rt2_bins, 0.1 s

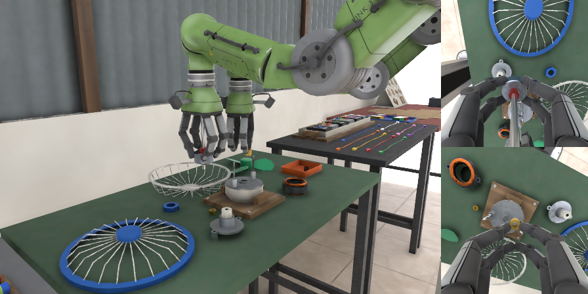R 426 14 929, 1 0 -100, -40 92 -1, 11, tips 19 -12 146, 18 15 147, -18 7 144, -18 -7 144. L 403 181 951, 1 -1 -100, 100 -1 1, 22, tips 19 18 146, 18 -19 146, -18 -20 146, -18 19 146. Base. Camera -125 715 1143, 65 -73 -23, -75 -66 -1

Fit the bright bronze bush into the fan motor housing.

0 130 126 127 129 129 128 255 128 128 128 128 128 128 128 128 128 128 128 128 130 126 127 129 128 128 241 128 128 128 128 128 128 128 128 128 128 128 128 135 123 128
